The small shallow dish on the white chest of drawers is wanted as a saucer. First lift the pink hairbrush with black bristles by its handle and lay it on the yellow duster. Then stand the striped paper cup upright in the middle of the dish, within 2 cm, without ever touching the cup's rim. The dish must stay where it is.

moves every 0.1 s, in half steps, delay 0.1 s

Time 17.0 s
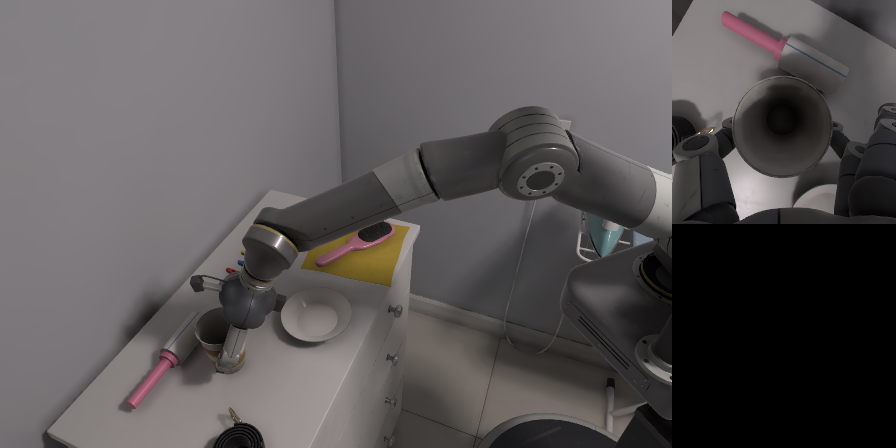C539 R442691398456590498496500600072t500449675i530620661m500543678r470619661e564591395

Ri500497502
R500496500i500499501r500498502
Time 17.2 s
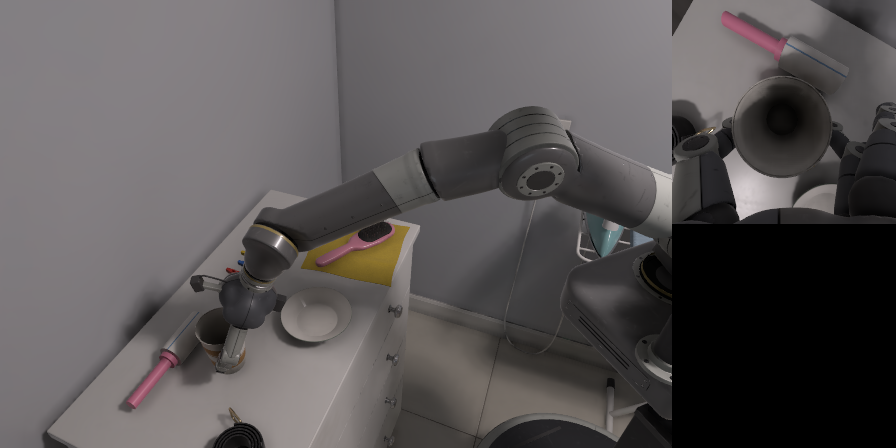C539 R442691398456590498496500600071t500449675i530619662m500544678r470617663e564591395

R500482500i500498501r500498501
R504464501
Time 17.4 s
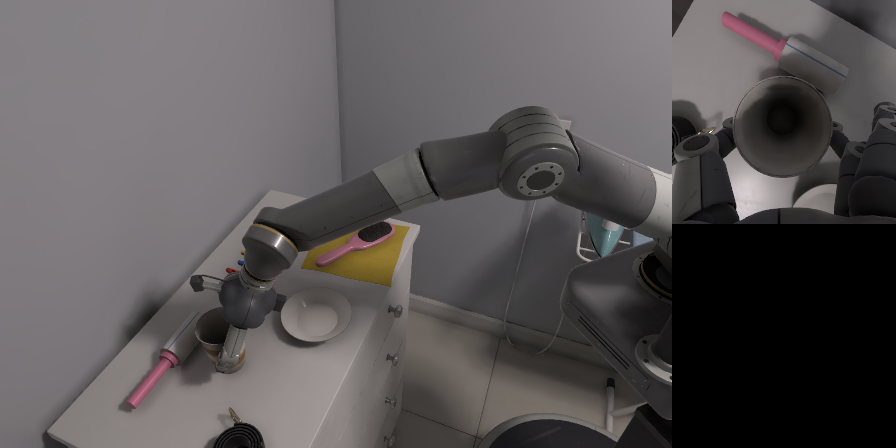C539 R442689398456590498496500600071t500450675i530618663m500544678r470616664e564590395

R516444507
R534436517500502500500t500502500i500499501
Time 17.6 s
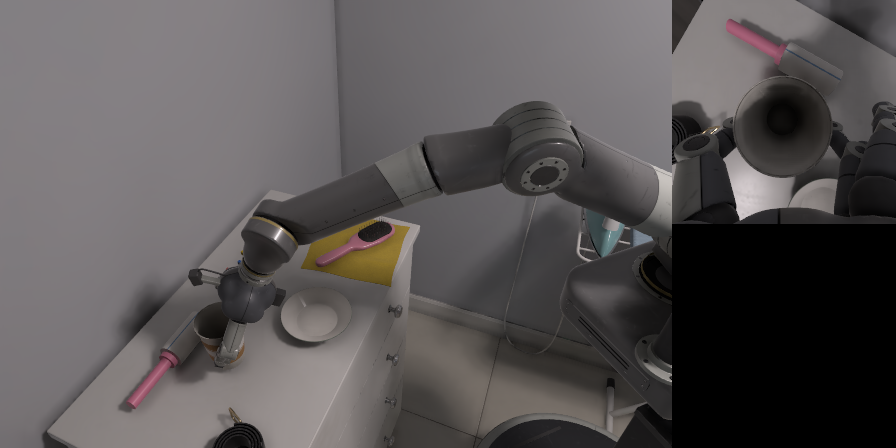C539 R443684399456590498496500600071t500450675i530616664m500544678r470615664e567586396

R560452534500504500500
R580476545500506500500
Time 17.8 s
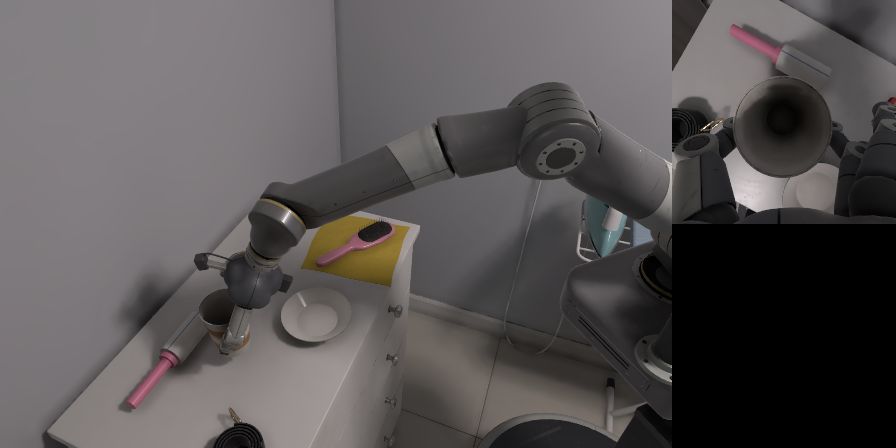C539 R450678402455589499498500600071t500450675i530616664m500544678r470615664e572579397

R588490552500506500500
R591498551501506498500
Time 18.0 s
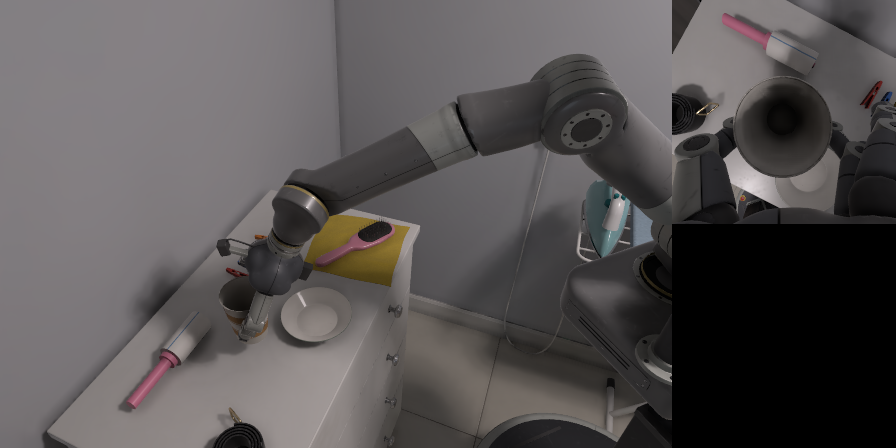C539 R459676408455589500500500600070t500450676i530616664m500543678r470615664e579571399

R591500551501508498500
R589502550501508498500
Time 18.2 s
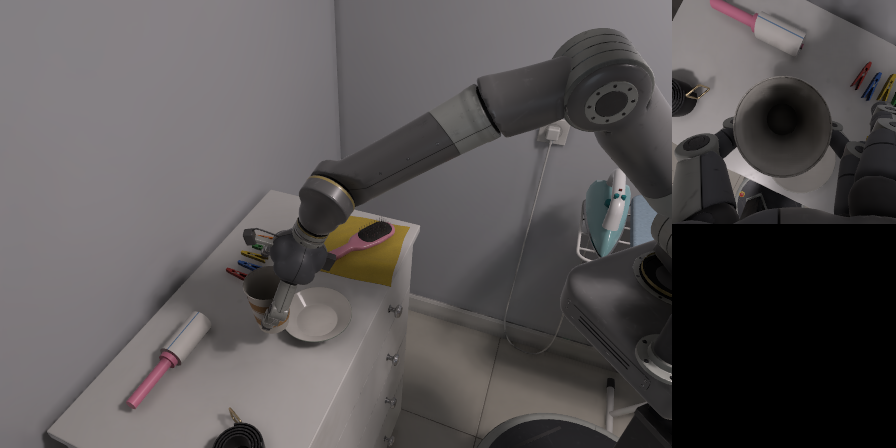C539 R470677414455589502503500600070t500450676i530615665m500543678r470615664e585565401

R582514546499506497500
R568526537499504497500
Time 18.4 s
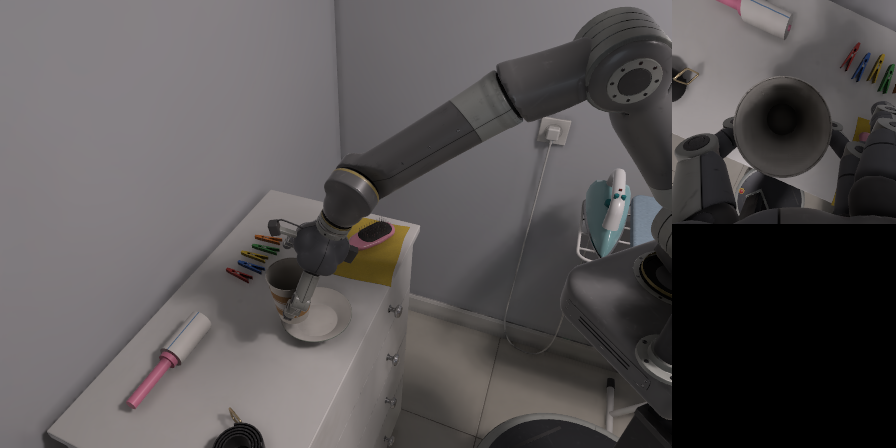C539 R479678419455589502505500600070t500450676i530616665m500543678r470615664e590560403

R543534524
R519534513
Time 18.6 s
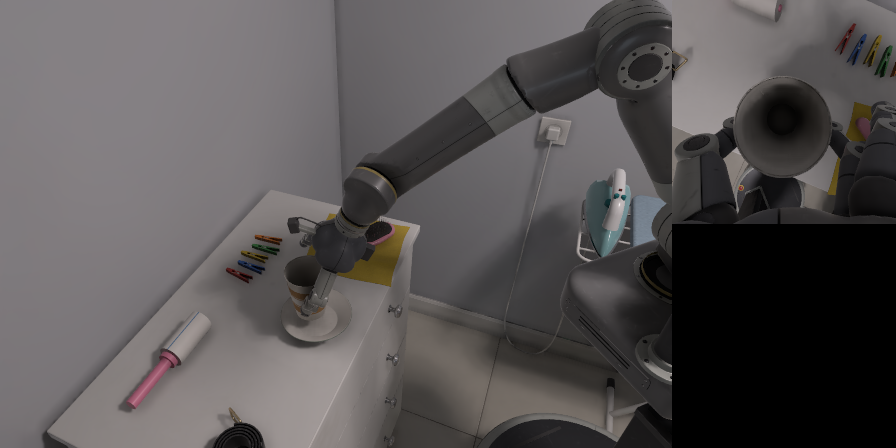C539 R484681422455589502506500600070t500450676i530616665m500543678r470615664e592559406

R506522502
R502508501
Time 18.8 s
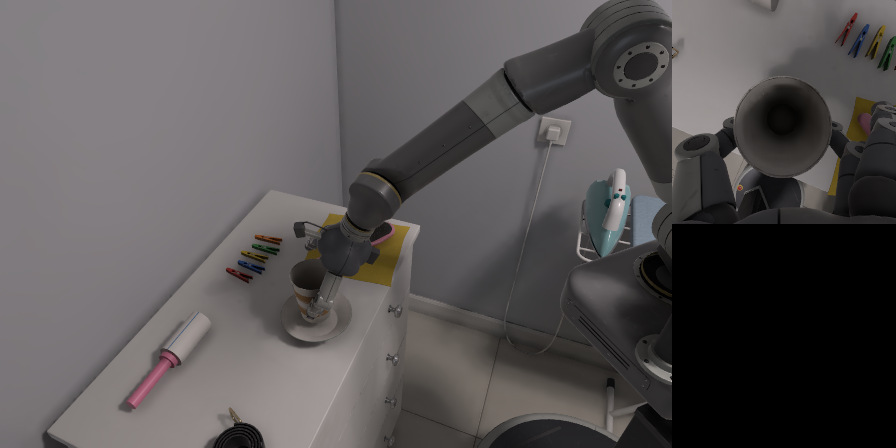C539 R485684422456590502506500600070t500450676i530615665m500543678r470615664e591560406

hold
hold
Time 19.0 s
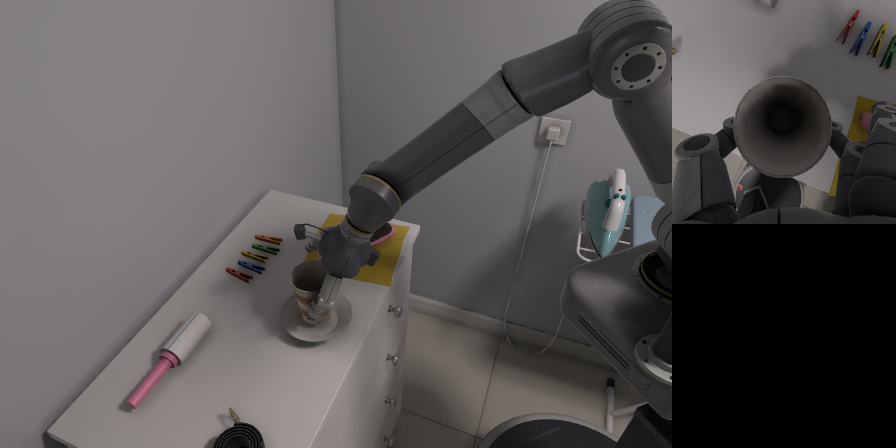C539 R485684422456590502506500600070t500450676i530615665m500543678r470615664e591560406

R500510500
R500518500
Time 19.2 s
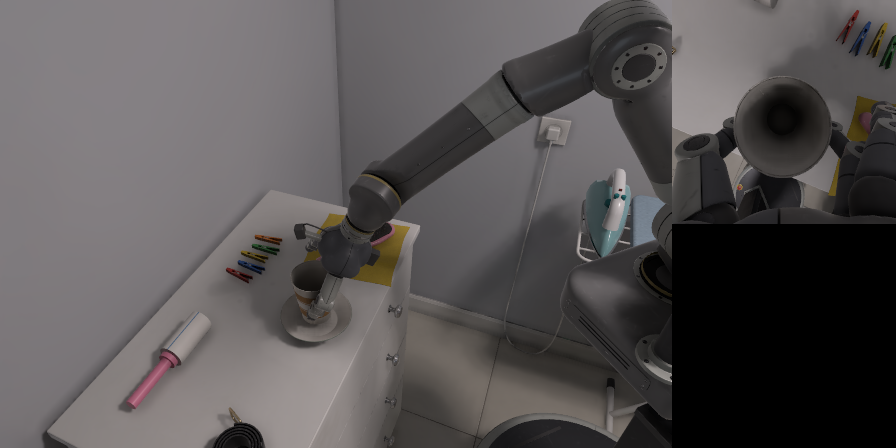C539 R485685422456590503506500600070t500450676i530615665m500543678r470615664e591560406

R500520500
R500516500
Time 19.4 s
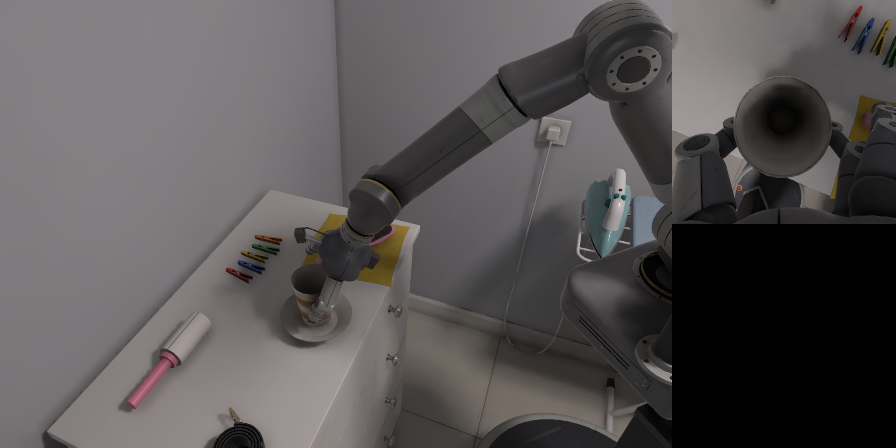C539 R485687422456590503506500600070t500450676i530615665m500543678r470615664e589561407

R500510500
hold
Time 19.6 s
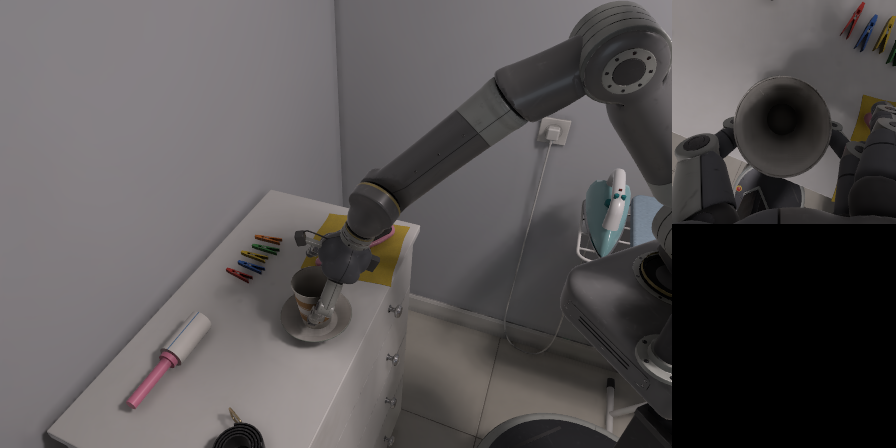C539 R485689422456590503506500600070t500450676i530615665m500543678r470615664e589562407

hold
hold
Rt500501500m500498500
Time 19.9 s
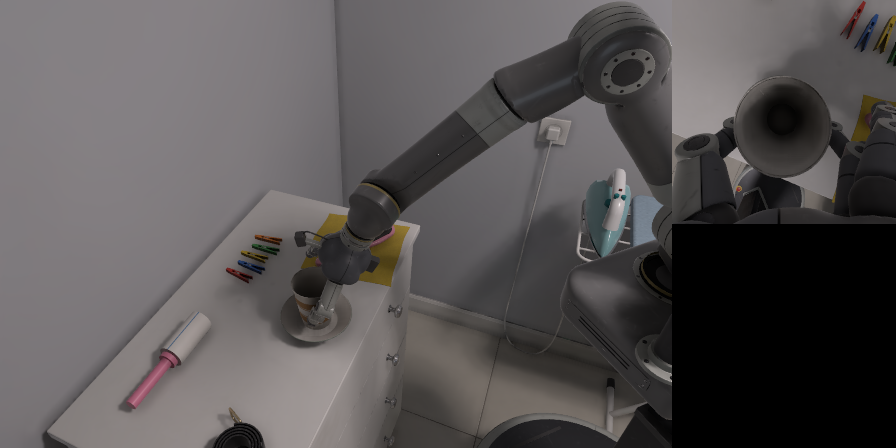C539 R485689422456590503506500600071t500449676i530615665m500544678r470615664e589562407

Rt500499500m500499500
Rt500498500m500502500
Rt500497500m500503500
Rt500496500m500505500
Rt500493500i500503498m500510500r500503498
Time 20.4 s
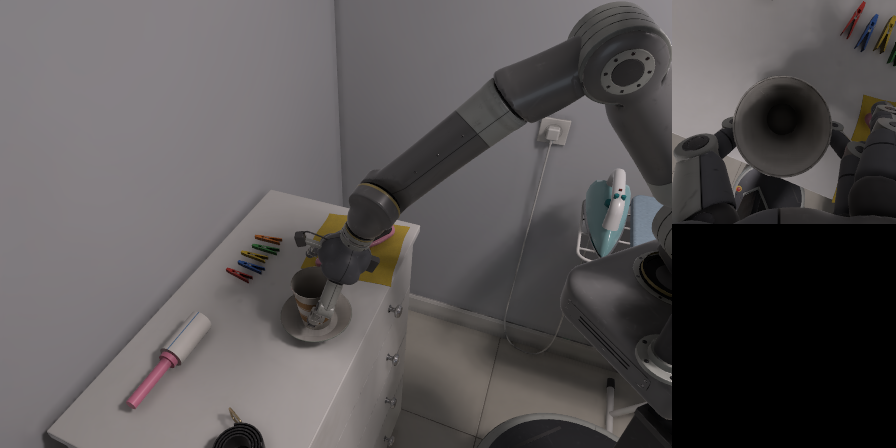C539 R485689422456590503506500600075t500447676i530615665m500546678r470615664e589562407

Rt500496500i500506495r500506496
Ri500506495r500507495
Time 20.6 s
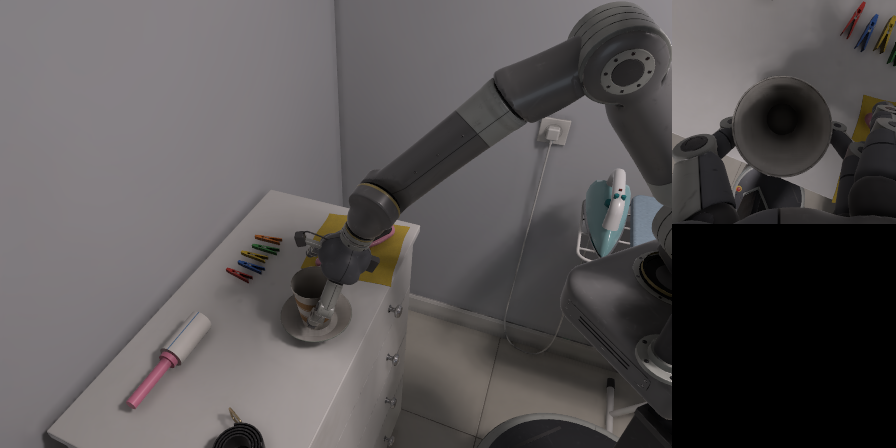C539 R485689422456590503506500600085t500444676i530619662m500552678r470618662e589562407

Ri500505496r500505496
Rr500503497
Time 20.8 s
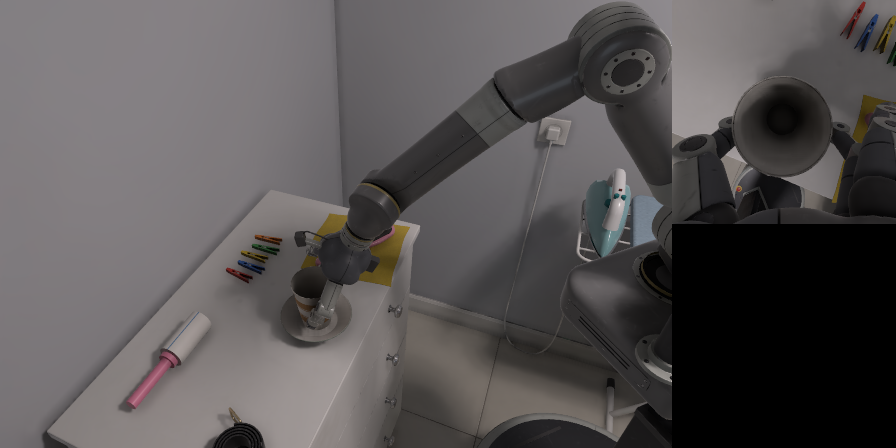C539 R485689422456590503506500600087t500444676i530620661m500554678r470622659e589562407

Ri500504496r500502498
hold
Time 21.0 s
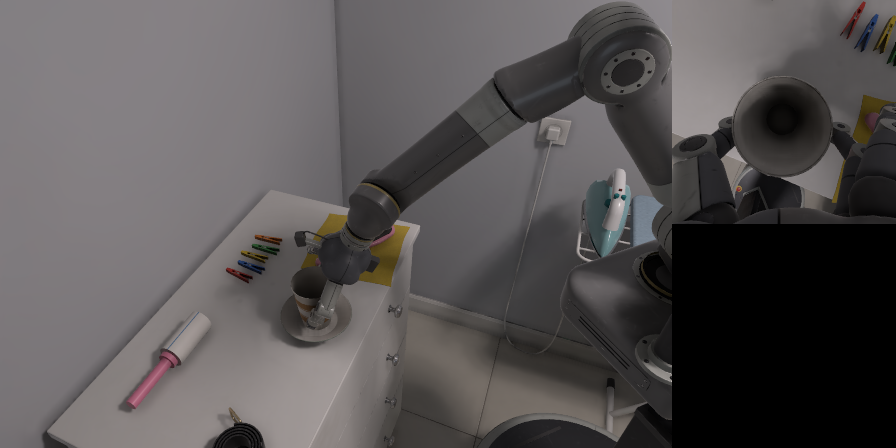C539 R485689422456590503506500600087t500444676i530623658m500554678r470624658e589562407

Rr500501499
hold
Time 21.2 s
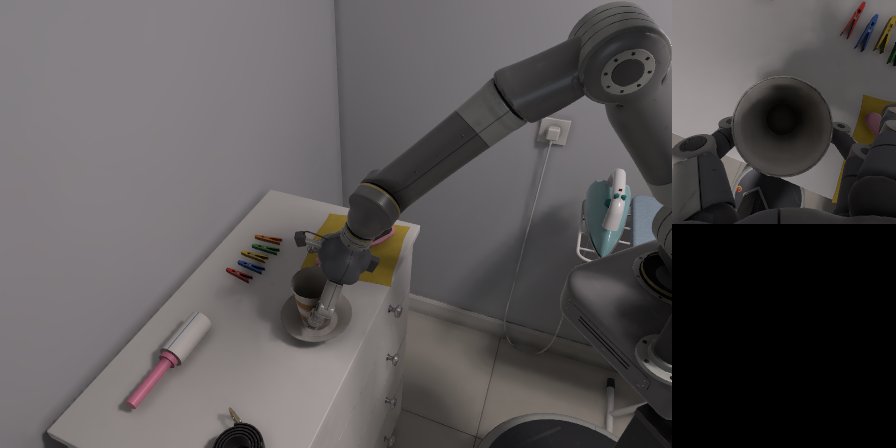C539 R485689422456590503506500600087t500444676i530624657m500554678r470624657e589562407

hold
R506486500t500492500m500508500
R515470499t500483500m500516500
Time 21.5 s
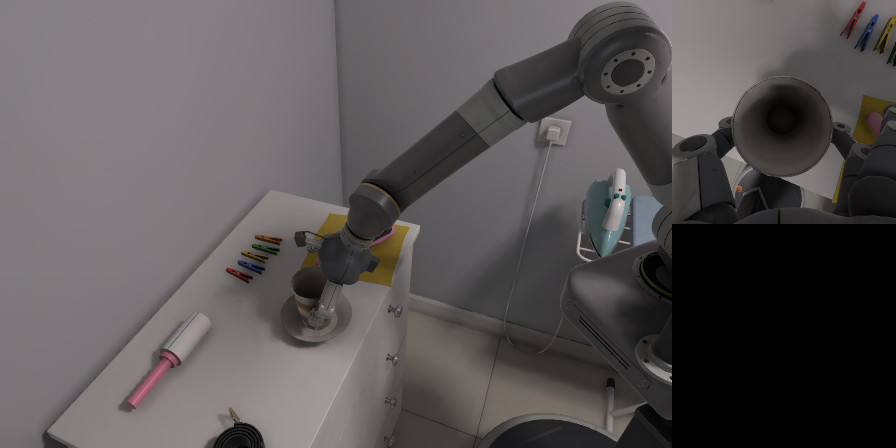C539 R485688422456590503506500600091t500442676i530624657m500556678r470624657e590561407

R526450498t500478500m500523500
R534436498t500473500m500526500
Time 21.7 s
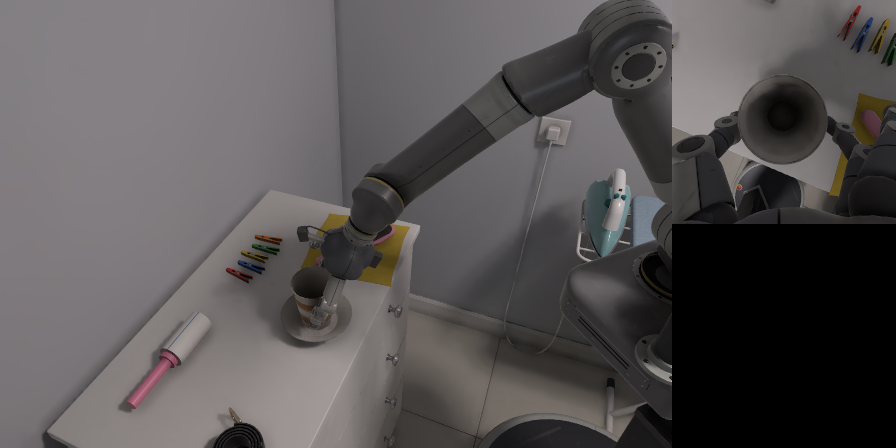C539 R488682422456590502506500600117t500430676i530624657m500570679r470624657e594558406

R540422498t500476500m500521500
R545414498t500486499m500511499
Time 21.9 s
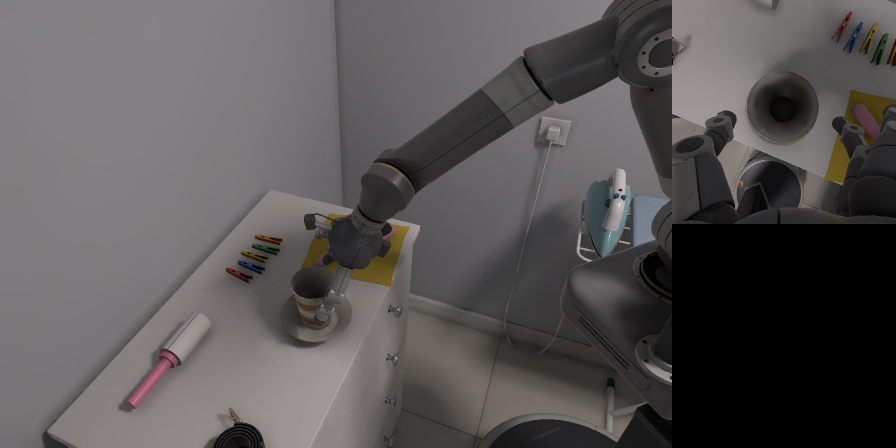C539 R492674422455589503506500600151t500413677i530624657m500587679r470624657e601553405

R543416497t500494499
R537426497
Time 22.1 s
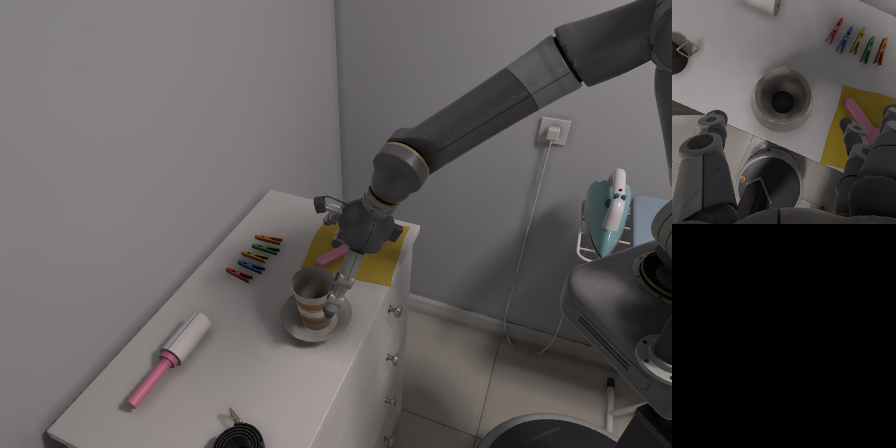C539 R497664421455589503506500600152t500409676i530624657m500590678r470624657e610549405

R528442499
R519460500
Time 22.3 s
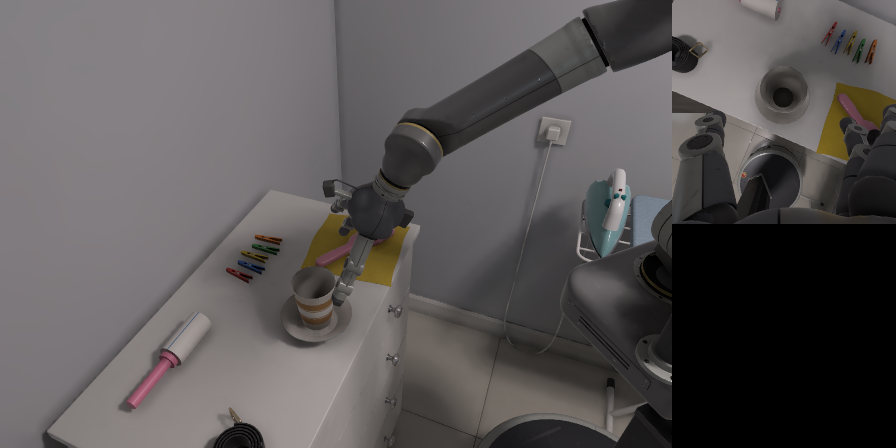C539 R500658421455589503506500600152t500407676i530624657m500590678r470624657e616547405

R508480501
hold
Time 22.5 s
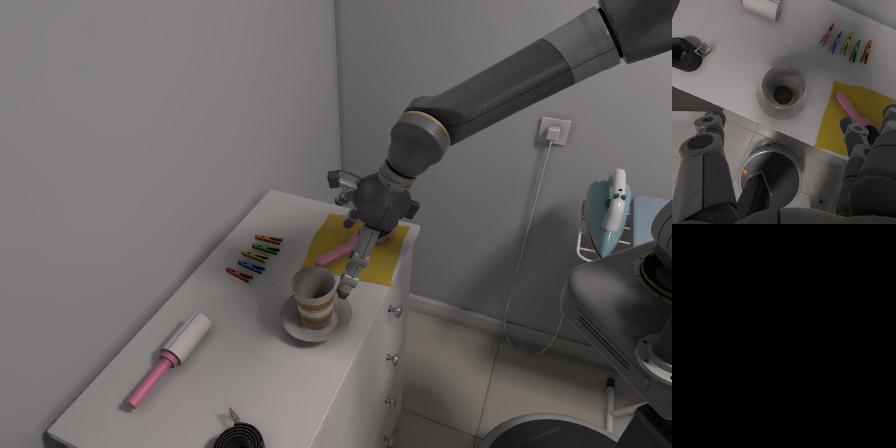C539 R502655421456590503506500600152t500407676i530624657m500590678r470624657e618546405

R500500500
hold
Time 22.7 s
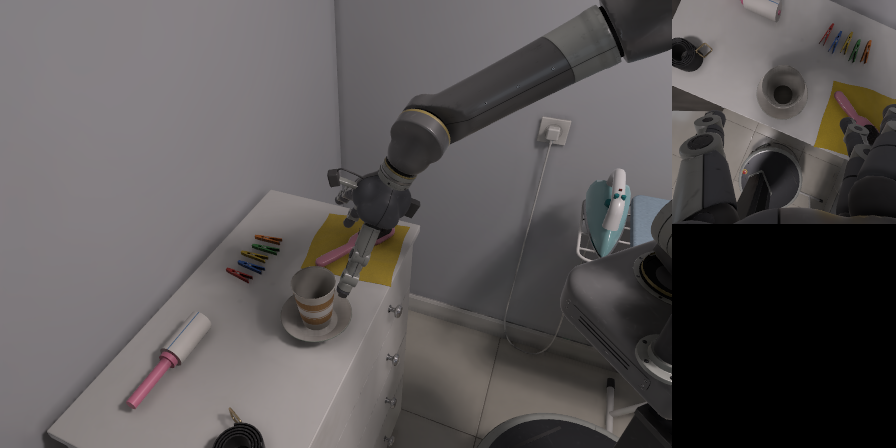C539 R501655421456590503506500600152t500407676i530624657m500590678r470624657e618546405

hold
R500500500
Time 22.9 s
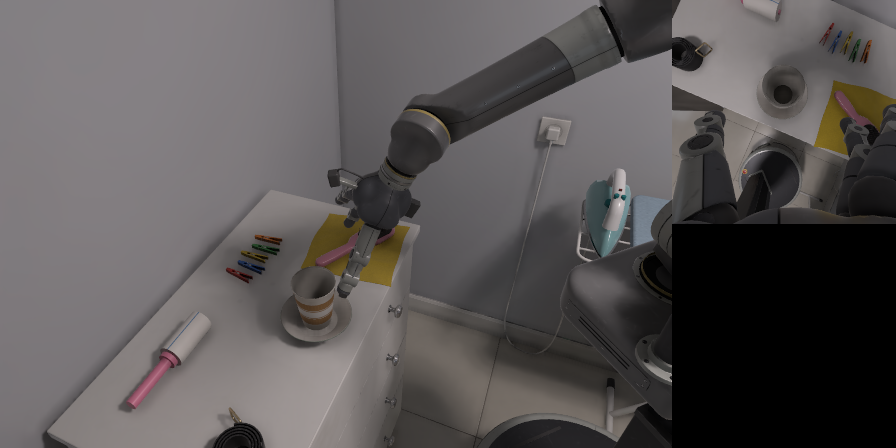C539 R502655421456590503506500600152t500407676i530624657m500590678r470624657e618546405

hold
hold
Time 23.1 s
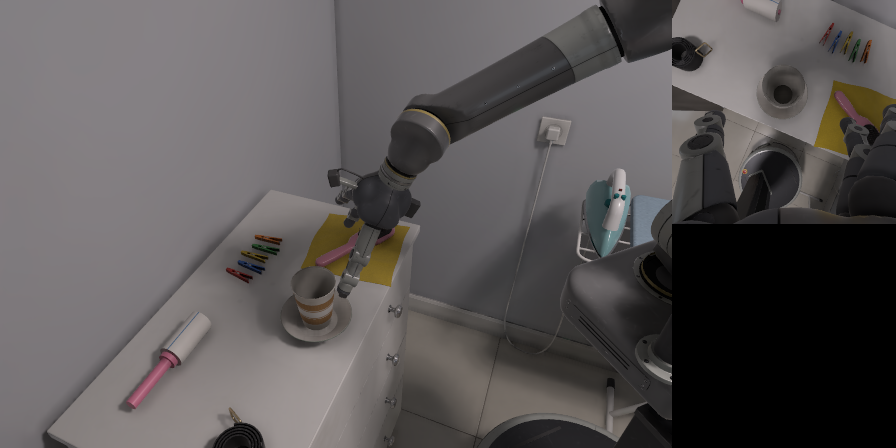C539 R502655421456590503506500600152t500407676i530624657m500590678r470624657e618546405

hold
hold
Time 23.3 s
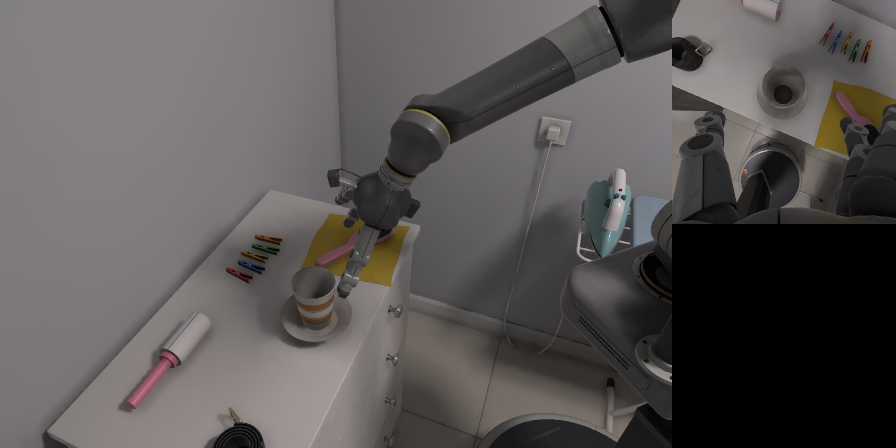C539 R502655421456590503506500600152t500407676i530624657m500590678r470624657e618546405

hold
hold
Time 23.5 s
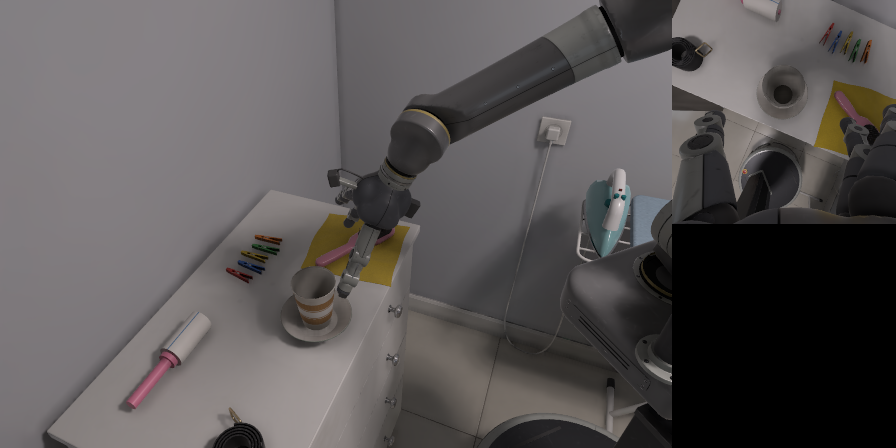C539 R502655421456590503506500600152t500407676i530624657m500590678r470624657e618546405

hold
hold
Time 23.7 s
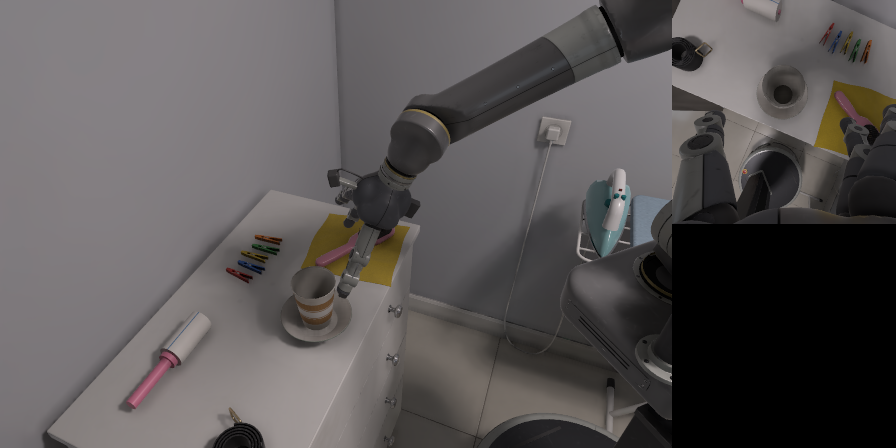C539 R502655421456590503506500600152t500407676i530624657m500590678r470624657e618546405

done
